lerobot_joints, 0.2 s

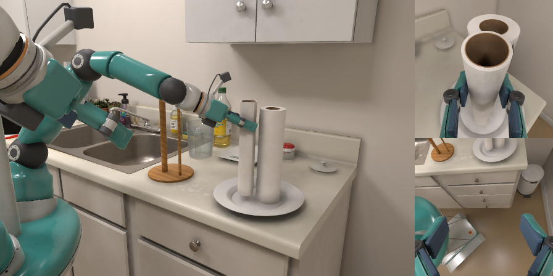R joints 40 -4 79 34 97 96, 373 -372 337, 43 62 -65, 75 -65 -13, 96. L joints -28 38 82 89 -34 86, 713 26 240, 91 0 -42, 0 -100 0, 40. Torso joints 528. Camera 451 -820 449, 16 95 -27, 99 -17 0
{"right_j1.pos": 39.9, "right_j2.pos": -4.0, "right_j3.pos": 78.9, "right_j4.pos": 33.8, "right_j5.pos": 97.1, "right_j6.pos": 95.8, "right_grip.pos": 100, "left_j1.pos": -27.7, "left_j2.pos": 37.8, "left_j3.pos": 81.5, "left_j4.pos": 88.6, "left_j5.pos": -33.5, "left_j6.pos": 86.3, "left_grip.pos": 41, "t1.pos": 527.6}

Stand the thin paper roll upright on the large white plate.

{"right_j1.pos": 39.9, "right_j2.pos": -4.0, "right_j3.pos": 78.9, "right_j4.pos": 33.8, "right_j5.pos": 97.1, "right_j6.pos": 95.8, "right_grip.pos": 100, "left_j1.pos": -27.4, "left_j2.pos": 38.3, "left_j3.pos": 82.7, "left_j4.pos": 85.9, "left_j5.pos": -33.3, "left_j6.pos": 89.3, "left_grip.pos": 37, "t1.pos": 527.6}
